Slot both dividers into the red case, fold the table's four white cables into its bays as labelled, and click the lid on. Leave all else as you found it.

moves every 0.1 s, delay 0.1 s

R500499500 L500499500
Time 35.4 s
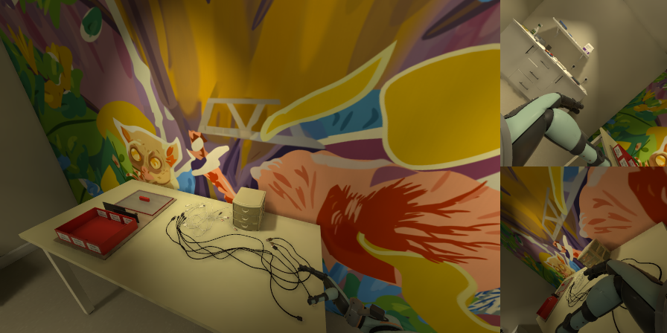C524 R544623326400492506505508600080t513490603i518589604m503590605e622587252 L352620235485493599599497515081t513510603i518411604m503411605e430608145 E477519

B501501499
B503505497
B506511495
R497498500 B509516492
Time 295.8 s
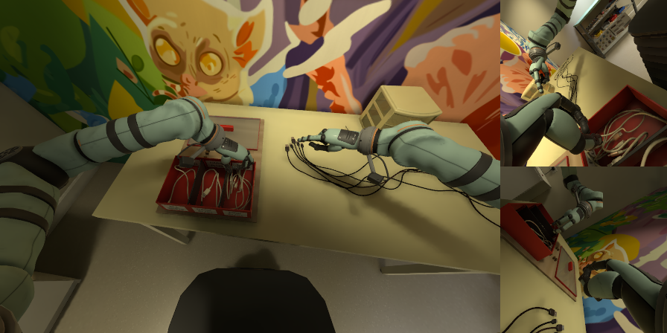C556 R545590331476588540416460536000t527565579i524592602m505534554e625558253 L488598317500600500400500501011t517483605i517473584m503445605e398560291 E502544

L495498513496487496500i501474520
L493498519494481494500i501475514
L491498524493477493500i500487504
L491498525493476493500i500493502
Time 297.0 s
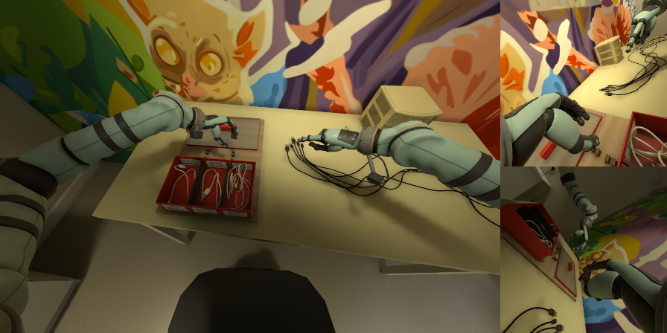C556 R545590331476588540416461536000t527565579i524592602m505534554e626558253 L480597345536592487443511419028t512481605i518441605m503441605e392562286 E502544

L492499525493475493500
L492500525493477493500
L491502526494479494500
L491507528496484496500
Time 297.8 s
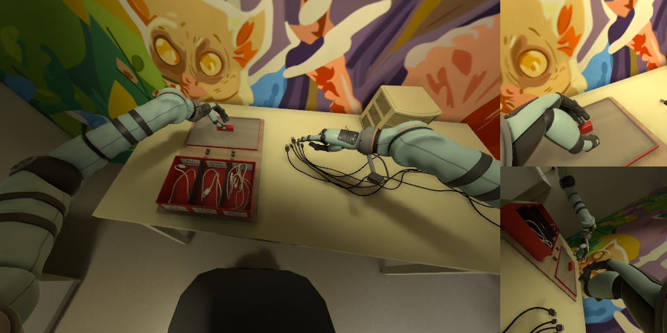C556 R545590331476588540416461536000t527565579i524592602m505534554e626558253 L472603370555584496494499400028t512481605i518441605m503441605e400566290 E502544

L494514520
L497507511
hold
hold
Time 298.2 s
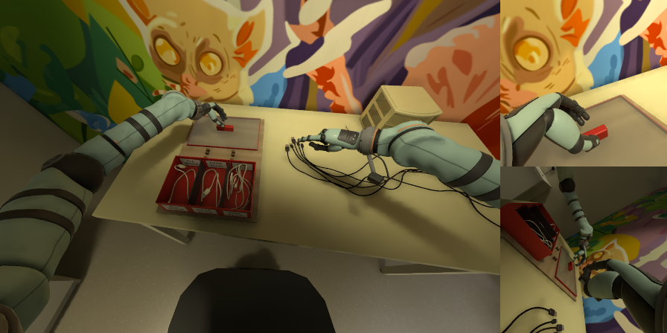C556 R545590331476588540416461536000t527565579i524592602m505534554e625558253 L470610380555584496494499400028t512481605i518441605m503441605e408568293 E502544

L500498498
hold
hold
L500504500
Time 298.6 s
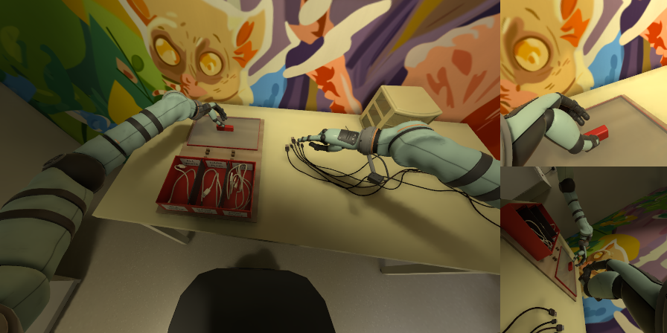C556 R545590331476588540416461536000t527565579i524592602m505534554e626558253 L470610380555584497494500400028t512481605i518441605m503441605e408568293 E502544

L500510500
L500512500
L499512500
L500511499
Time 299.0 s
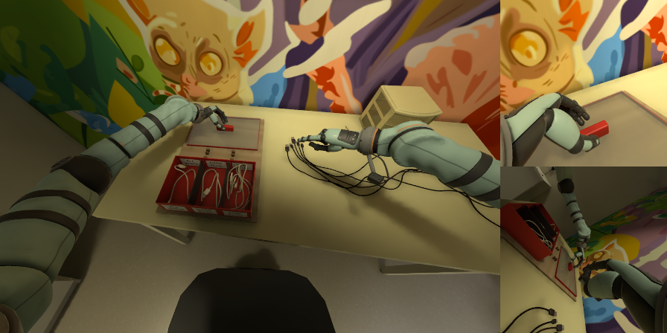C556 R545590331476588540416461536000t527565579i524592602m505534554e625558253 L470614381555584497494500400028t512481605i518441605m503441605e409570293 E502544

L500509498
L499505498
hold
hold
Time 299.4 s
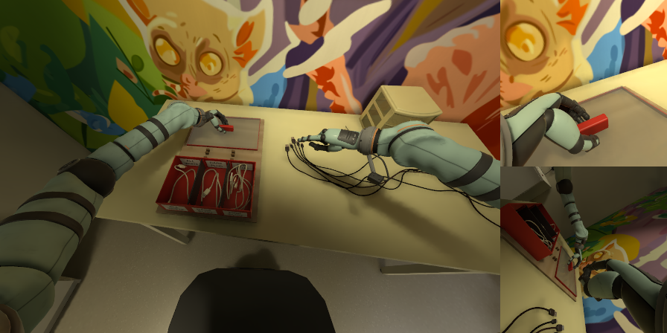C556 R545590331476588540416460536000t527565579i524592602m505534554e625558253 L470618381555584497494500400028t512481605i518441605m503441605e411572293 E502544

L500499499t500494500i500505500m500505500
hold
Lt500494500i500505500
Lt500495500i500505500m500505500
Lt500496500i500505500m500505500
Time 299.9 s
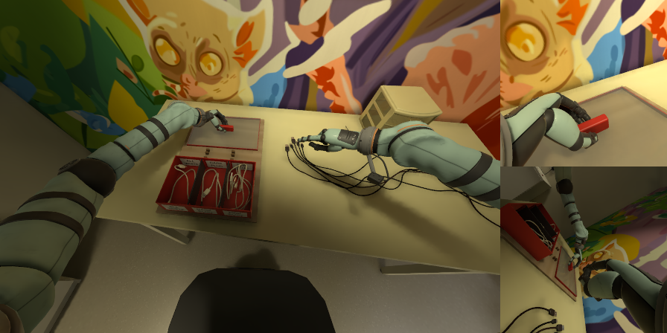C556 R545590331476588540416461536000t527565579i524592602m505534554e625558253 L470618381555584497494500400019t512476605i518445605m503444605e411572293 E502544

Lm500505500
Lt501494498i500503499m500501499
Lt502483494i500510496m500504498
Lt503474488i499516492m500507496
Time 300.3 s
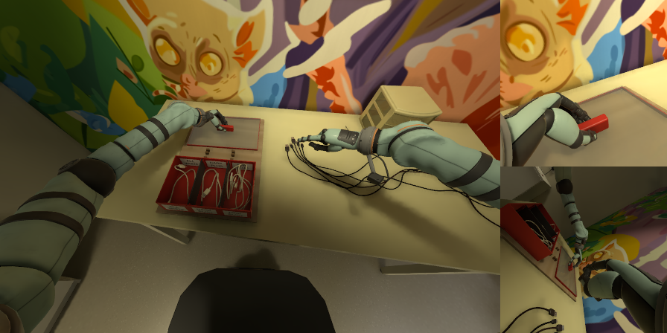C556 R545590331476588540416460536000t527565579i524592602m505534554e625558253 L470618381554584497494500400011t513472604i518449605m504448605e411572293 E502544

Lt502483493i499511495m500504498
Lt502483494i499512496m500505499
Lt502481493i500513496
Lt502481492i500514495m500505498
L500496499t502482493i499513495
L500491498t502485494i499511495m500504498
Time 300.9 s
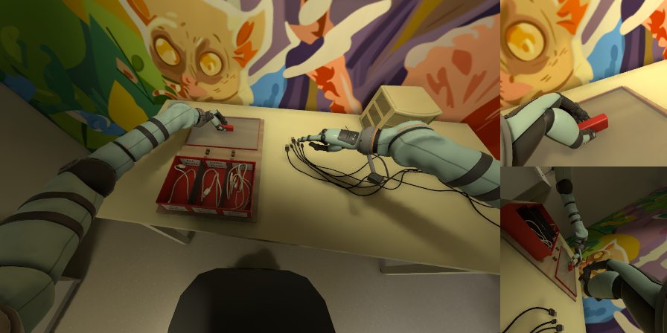C556 R545590331476588540416461536000t527565579i524592602m505534554e626558253 L470618381554584497494500400009t513471604i518450605m503449605e411572293 E502544

L499482497t502487495i499510496m500503499
L499475495t502488496i500509497
L499469491t502486496
L499463489t502484494i499511496m501505498
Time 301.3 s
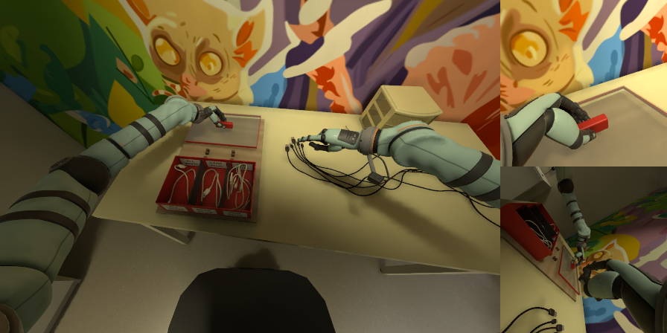C556 R545590331476588540416460536000t527565579i524592602m505534554e626558253 L470612380554584497494500400009t512471604i518450605m503448605e408570293 E502544

L498462485t503482493i499513495
L498465481
L498472474t502484494i500512495m500505498
L497482465
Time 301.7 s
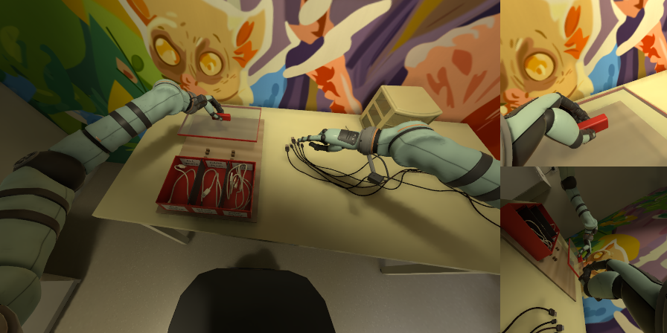C556 R545590331476588540416460536000t527565579i524592602m505534554e626558253 L469597374554584497495500400009t512471604i517450605m504448605e400563291 E502544

L496491457t502485494
L496496452i499511496
L496498450
L496499449t503483494i499511496
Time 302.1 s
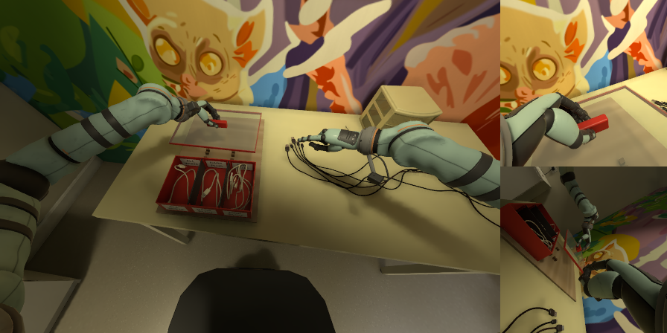C556 R545590331476588540416460536000t527565579i524592602m505534554e626558253 L468593356554584498495501400009t512471604i518450605m504448605e388561283 E502544

L496500449t503482493i499512495
L496501450
L496500453
L497501457
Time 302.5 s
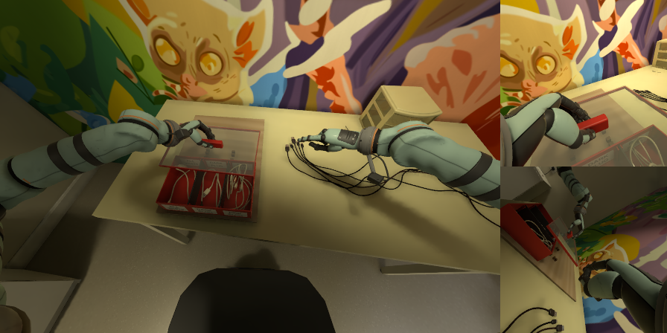C556 R545590331476588540416460536000t527565579i524592602m505534554e626558253 L466593335554584498495501400009t512471604i518450605m504448605e378559272 E502544

L497503463
L498505469
L498505476
L499503482
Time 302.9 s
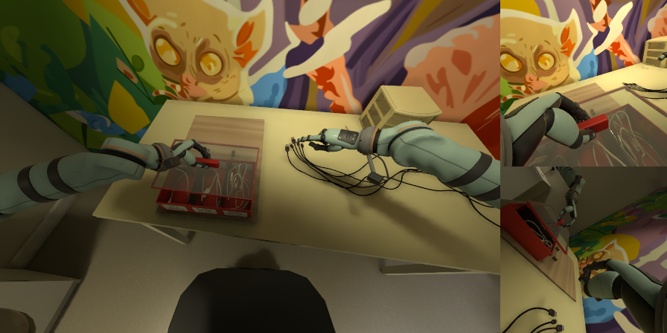C556 R545590331476588540416460536000t527565579i524592602m505534554e626558254 L465595318555584497495500400009t512471604i518450605m504448605e372559262 E502544

L499501488
hold
hold
hold
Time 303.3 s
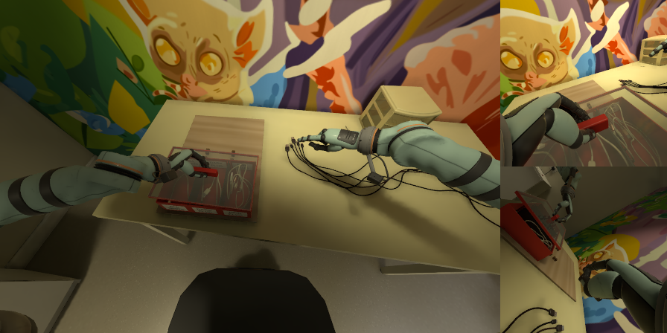C556 R545590331476588540416461536000t527565579i524592602m505534554e626558254 L465596314555584497494500400009t512471604i518450605m504448605e371559261 E502544

hold
Lt504483493i499513495
Lt505483493
hold
hold
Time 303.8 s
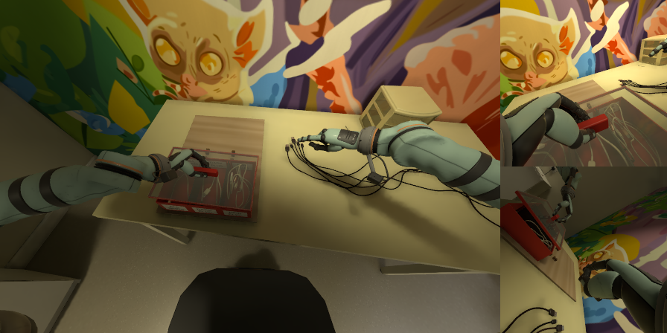C556 R545590331476588540416461536000t527565579i524592602m505534554e626558253 L465596314555584497494500400009t513471604i518450605m504448605e371558261 E502544

hold
Lt502483494
hold
hold
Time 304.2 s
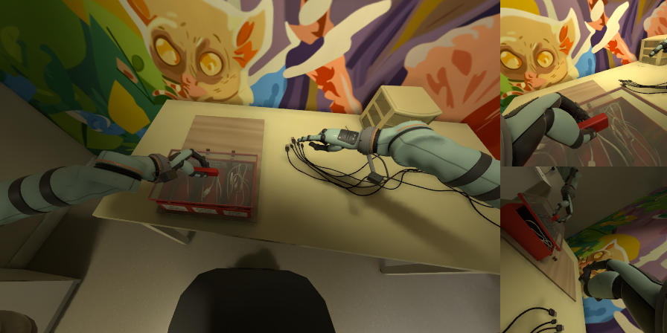C556 R545590331476588540416461536000t527565579i524592602m505534554e626558253 L465596314555584497494500400009t514471604i518450605m504449605e371558261 E502544

hold
L500505498503500500500
L499510498505501500500e499509494
L499510498504501500500e500508495
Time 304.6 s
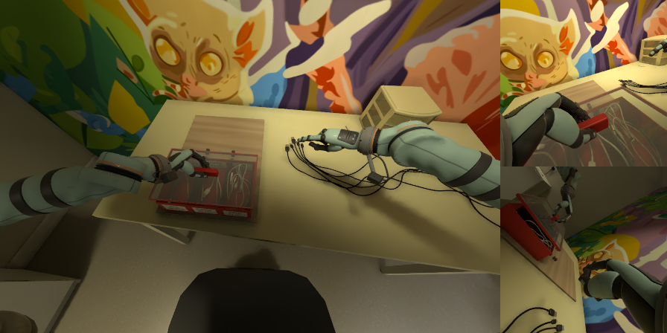C556 R545590331476588540416461536000t527565579i524592602m505534554e626558253 L465597314555584498494502400009t513471604i518450605m504449605e371560260 E502544

L499508498e501508497
L500507498501500500500e501507498
L500505499
L500504499
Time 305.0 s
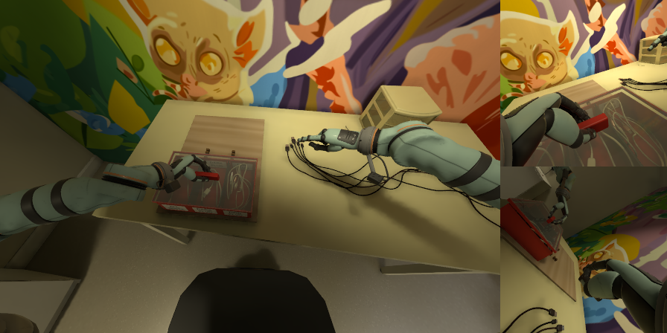C556 R545590331476589540416461536000t527565579i524592602m505534554e626558254 L465602313555584501493506400009t513471604i518450605m504449605e371563258 E502544

L500504499
L499504499
L500506499
R500499500 L500508499
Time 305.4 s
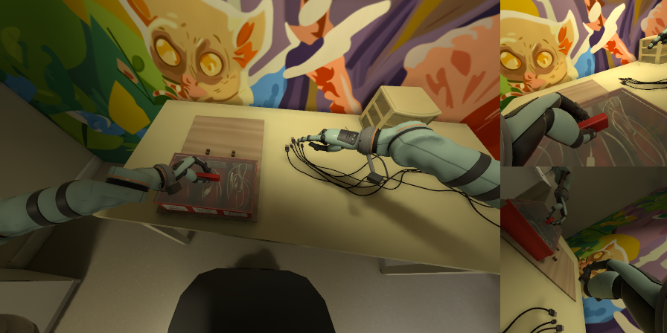C556 R545590331476588540416460536000t527565579i524592602m505534554e625558254 L464603314555584501493506400009t514471604i518450605m504449604e371564258 E502544

L500509499t501483494
L500511499
L500513499t500483494
L500515499
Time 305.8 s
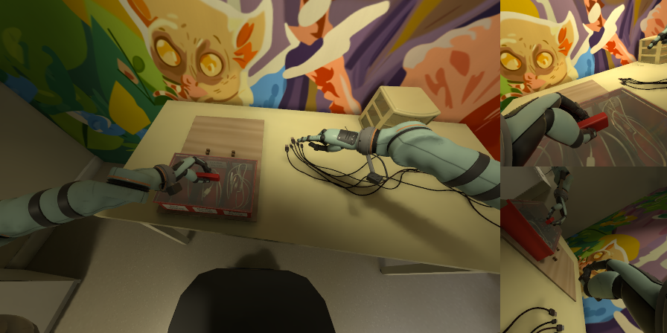C556 R545590332476588540416460536000t527565579i524592602m505534554e625559255 L464604314555584502493507401009t514471604i518450605m504449603e371565258 E502544

L500516499
hold
hold
L500512499
L500508499
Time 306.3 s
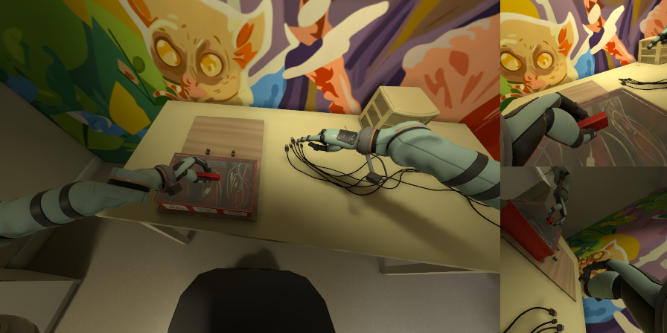C556 R545590332476588540416460536000t527565579i524592602m505534554e625559255 L464604315555583502493508401009t514470604i518450605m505449603e371565259 E502544

L500504499
L500500499
L500497499499499500500t501483494
L500496499
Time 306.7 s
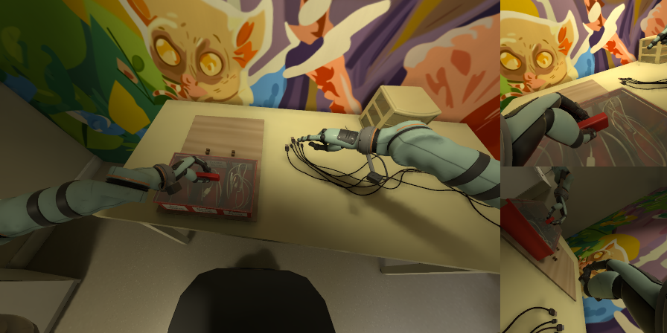C556 R545590332476588540416461536000t527565579i524592602m505534554e625558254 L464603314555584501493506400009t514471604i518450605m504449604e371564258 E502544

L500496498500499500500
hold
hold
hold
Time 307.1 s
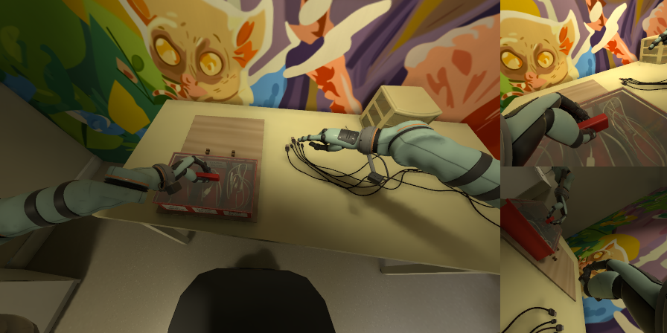C556 R545590331476588540416461536000t527565579i524592602m505534554e626558254 L465602313555584502494506400009t513471604i518450605m504449605e371564258 E502544

hold
hold
hold
L500499500
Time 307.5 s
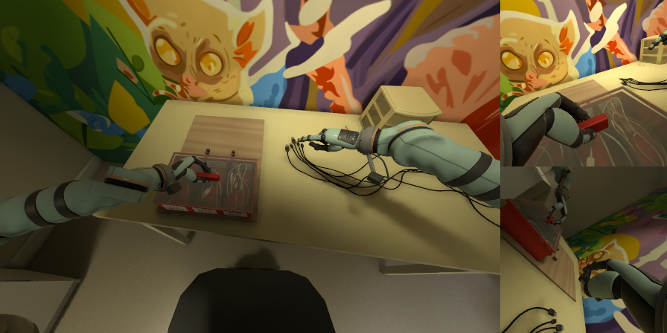C556 R545590331476588540416461536000t527565579i524592602m505534554e626558253 L465603313555584502494506400009t513471604i518450605m504449605e371564258 E502544

hold
hold
hold
L500498499498499501500
L500497500497499501500
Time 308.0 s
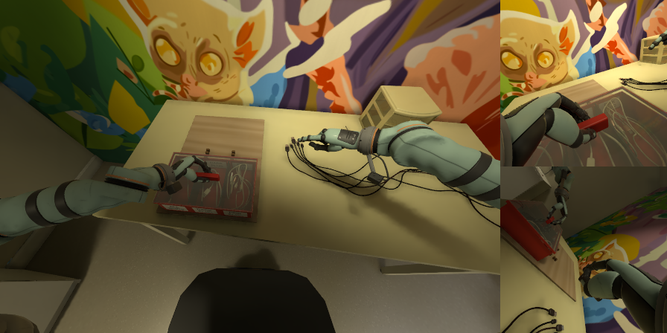C556 R545590331476588540416461536000t527565579i524592602m505534554e626558254 L465603314555584501495505400009t513471604i518450605m504449605e372564258 E502544

L501498500498500501500
L500500500
L500501499
L500502498
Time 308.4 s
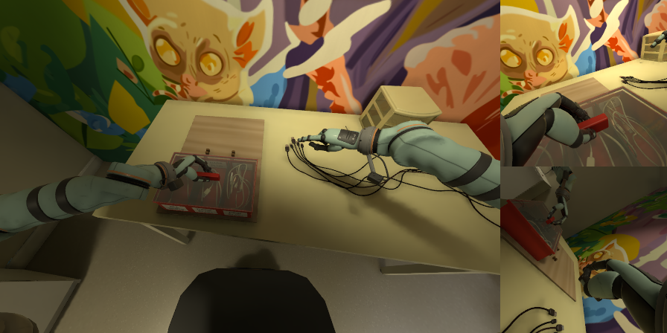C556 R545590331476588540416461536000t527565579i524592602m505534554e626558253 L465603314553584499495503400009t513471604i518450605m504449605e372564259 E502544

L500503499
L500503499
L500503499
L499504499
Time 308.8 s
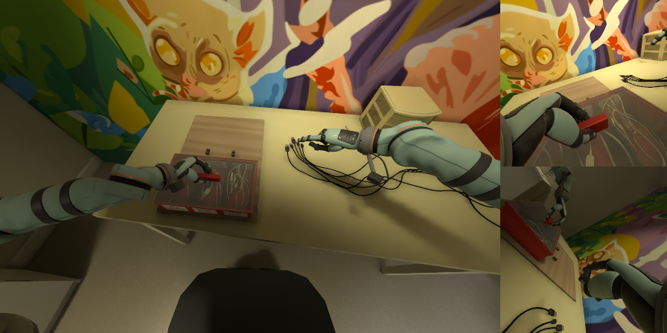C556 R545590331476588540416461536000t527565579i524592602m505534554e626558254 L465604314554584499495503400009t513471604i518450605m504449605e372565259 E502544

L499505499
L500507499t503483494
L500508499499499500500t502483494
L499510499
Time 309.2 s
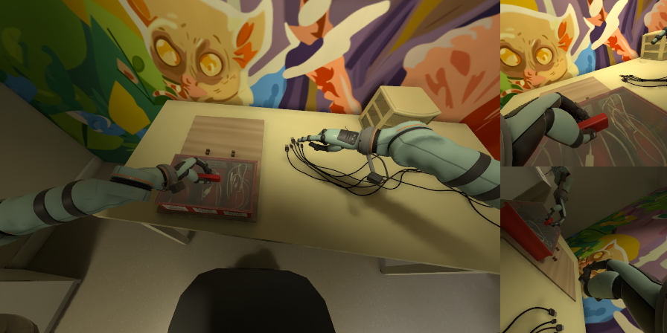C556 R545590331476588540416460536000t527565579i524592602m505534554e625558254 L465605314554584500495503400009t513471604i518450605m504449604e372566259 E502544

L500509499
hold
Lt501483494
hold
Lt501487496i499510497m500503500
L500507499t500496499i500503499m500501500
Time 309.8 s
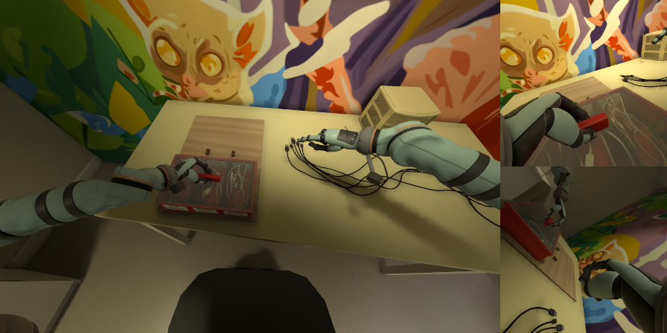C556 R545590332476588540416460536000t527565579i524592602m505534554e625558255 L465606315554584500495503400009t514471604i518450605m504449603e372566259 E502544

L500504499t500501500i500499500m500499500
L500501499t500501500i500499500
L500498499t500502500i500498500m500498501
L500497499t500502500i500498500m500496501
Lt500507500i500494500m500492501
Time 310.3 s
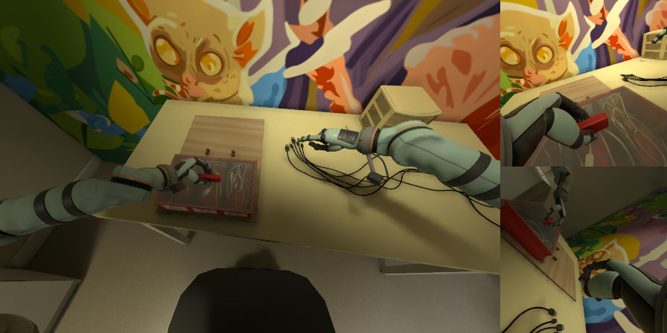C556 R545590331476588540416461536000t527565579i524592602m505534554e625558254 L465605314554584500496502400013t514474605i518448605m505448603e372566259 E502544

L500497498t500513500i500488500m499487501
Li500488500m499489501
L500493499t499508500m499494501
L500488499t499503500
